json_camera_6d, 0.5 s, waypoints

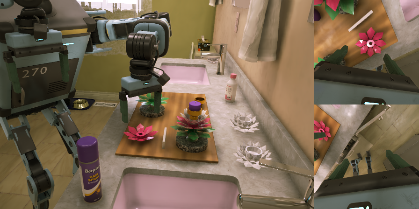R -286 -57 618, -2 91 41, -68 28 -67, 110. L -49 28 770, -3 91 42, -81 22 -54, 106. Base. Camera 426, 2 -91 -41
{"right": {"position": [-0.286, -0.057, 0.618], "rotation": [0.729, 0.292, -0.619, -0.684, 0.282, -0.673], "gripper": 0.110}, "left": {"position": [-0.049, 0.028, 0.770], "rotation": [0.588, 0.350, -0.729, -0.808, 0.225, -0.544], "gripper": 0.106}, "base": [0.000, 0.000, 0.000]}

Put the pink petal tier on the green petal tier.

{"right": {"position": [-0.286, -0.057, 0.618], "rotation": [0.729, 0.293, -0.619, -0.684, 0.282, -0.672], "gripper": 0.110}, "left": {"position": [-0.053, 0.065, 0.766], "rotation": [0.466, 0.375, -0.801, -0.884, 0.171, -0.434], "gripper": 0.106}, "base": [0.000, 0.000, 0.000]}
